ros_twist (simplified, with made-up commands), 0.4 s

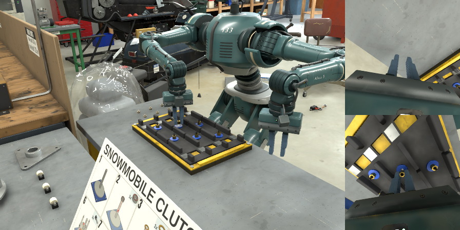R 406 104 57, 1 0 -100, -91 41 -1, 12. L 345 539 102, 1 0 -100, 51 -86 0, 21. Base. Camera 1019 1070 585, -48 -78 -40, -84 54 -5

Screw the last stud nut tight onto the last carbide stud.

right_twist: {linear: {x: 0.002, y: -0.001, z: -0.013}, angular: {x: 0.01, y: 0.01, z: -0.59}}
right_gripper: {position: 0.000}
left_twist: {linear: {x: 0.000, y: 0.000, z: 0.000}, angular: {x: 0.00, y: 0.00, z: 0.00}}
left_gripper: {position: 0.021}
cmd_vel: {linear: {x: 0.000, y: 0.000}, angular: {z: 0.000}}
